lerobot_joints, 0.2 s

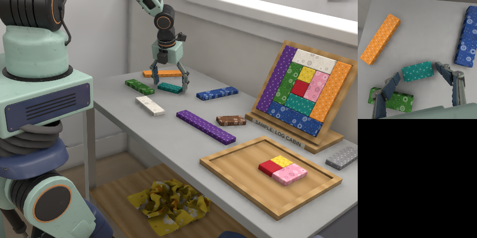R joints -37 61 -41 99 -97 -33 -68, 624 88 25, 32 9 -94, 24 -97 -1, 109. Torso joints 382. Base. Camera -396 -717 521, 72 53 -44, 62 -78 8
{"j1.pos": -36.8, "j2.pos": 60.8, "j3.pos": -40.8, "j4.pos": 98.6, "j5.pos": -96.8, "j6.pos": -33.2, "j7.pos": -68.2, "grip.pos": 79, "t1.pos": 381.7, "forward.pos": 0.0, "left.pos": 0.0, "turn_left.pos": 0.0}

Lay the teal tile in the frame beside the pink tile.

{"j1.pos": -36.8, "j2.pos": 60.8, "j3.pos": -40.8, "j4.pos": 98.5, "j5.pos": -96.9, "j6.pos": -33.2, "j7.pos": -68.1, "grip.pos": 59, "t1.pos": 381.7, "forward.pos": 0.0, "left.pos": 0.0, "turn_left.pos": 0.0}
